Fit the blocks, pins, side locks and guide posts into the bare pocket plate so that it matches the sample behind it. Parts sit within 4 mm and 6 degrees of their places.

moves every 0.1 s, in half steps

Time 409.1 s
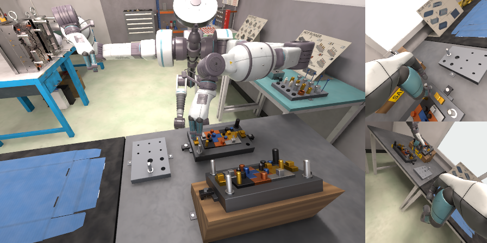C540 R388583450500600500556500417010t524537633i526580636m509554593e346592557 L509612366498600496523505597014t521466653i523417655m509446593e624563438

L404500441e399496456
L404500441e396496461
L406502441497500499500e394498466
L407506443e395508470
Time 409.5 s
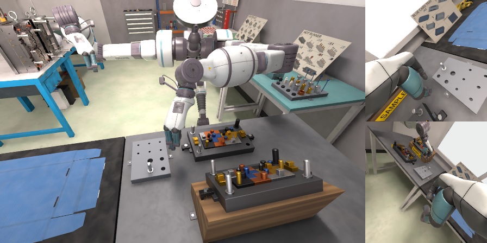C540 R388583450500600500556500417010t524537633i526580636m509554593e346593557 L489612354499600496523504597014t521466653i523417655m509446593e602563430

L413510447498500501500e401512476
L423520452e410514482
L437518458
L454520471
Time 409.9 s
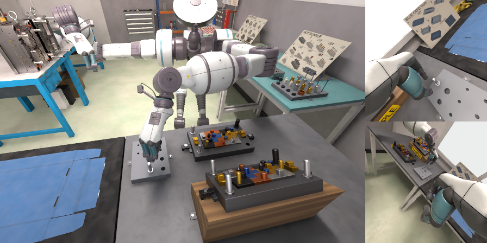C540 R388582450500600500556500417010t524537633i526580636m509554593e346592558 L472615344499600496523504597014t521466653i523417655m509446593e582564426

L471522482
L485512488
L496506493
hold
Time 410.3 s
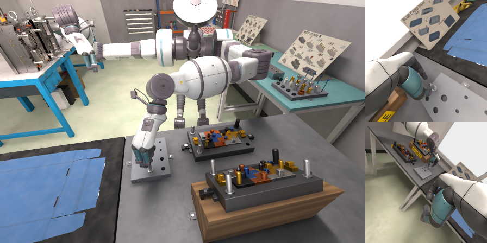C540 R388583450500600500556500417010t524537633i526580636m509554593e346592558 L468618341499600495523505597014t521466653i523417655m509446593e577567425

L500500500
hold
hold
hold
L500518500t500498500i500503500
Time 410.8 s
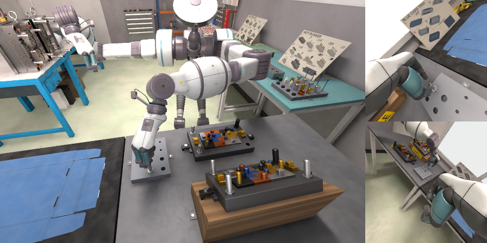C540 R388583450500600500556500417010t524537633i526580636m509554593e346592558 L468618341499600495523505597014t521466653i523417655m509446593e577567425

L500534500
L500536500502500499500t501493499i501507498m500500497
L500524500t500499500i500501500m500499500
L500514500t500498500i500503500
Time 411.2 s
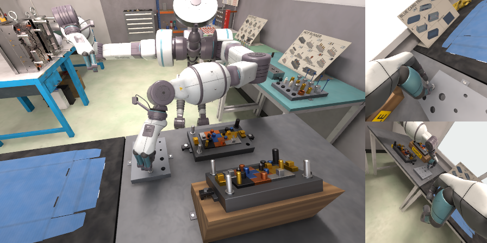C540 R388583450500600500556500417010t524537633i526580636m509554593e346592558 L468624341499600496523505597008t522462653i524423654m509446591e577571425

L500510500t500494499i501507499m500500498
Lt500501500i500499500m500500501
Lt500502501
Li499494501
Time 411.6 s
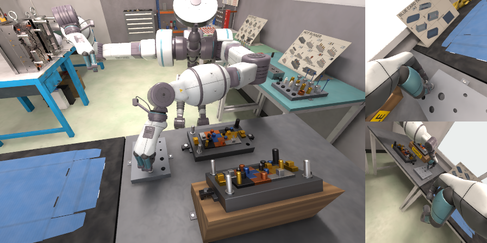C540 R388582450500600500556500417010t524537633i526580636m509554593e346592558 L468625341499600496523505597007t522462653i524423654m509446593e577572424

hold
Li500499500
hold
Lt500497500i500501500
Lt500494500i500504501
Lt500494500
